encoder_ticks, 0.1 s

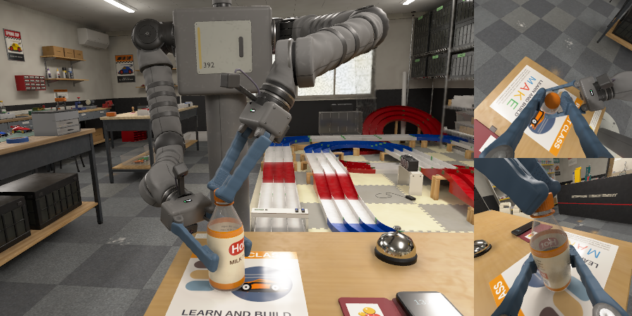R joints 14 -8 -3 75 -138 43 -77, 675 -6 764, 75 59 -30, 62 -78 0, 60. L joints 85 21 -103 69 -82 50 -47, 672 -11 883, 18 -54 -82, -95 -31 0, 32. Camera 1216 2 1049, -98 2 -21, 3 100 -3
2207,1952,2017,2905,473,2543,1171,60,3015,2284,871,2828,1109,2621,1511,32

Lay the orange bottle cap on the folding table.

2207,1951,2017,2906,467,2544,1176,55,3063,2295,794,2938,939,2509,1944,27
